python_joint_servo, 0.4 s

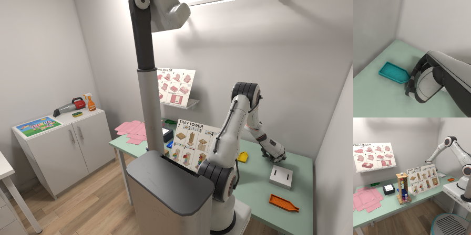R joints -6 44 95 -71 55 124, 714 -64 810, 21 1 -98, 7 -100 0, 4, tips 25 48 154, 26 82 156, 9 64 89, -15 61 80, -31 60 72. Torso joints 527. Base. Camera -343 -207 1561, 66 62 -42, 66 -75 -5
arm.servo_j([-0.111, 0.766, 1.658, -1.238, 0.955, 2.163])
arm.gripper.move(0.004)
arm.move_thumb(0.025, 0.048, 0.154)
arm.move_index(0.026, 0.082, 0.156)
arm.move_middle(0.009, 0.064, 0.089)
arm.move_ring(-0.015, 0.061, 0.080)
arm.move_little(-0.031, 0.060, 0.072)
torso.move(0.527)
base.move(0.000, 0.000, 0.000)

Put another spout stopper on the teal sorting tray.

arm.servo_j([-0.110, 0.771, 1.658, -1.240, 0.953, 2.167])
arm.gripper.move(0.008)
arm.move_thumb(0.025, 0.045, 0.154)
arm.move_index(0.026, 0.085, 0.156)
arm.move_little(-0.030, 0.059, 0.073)
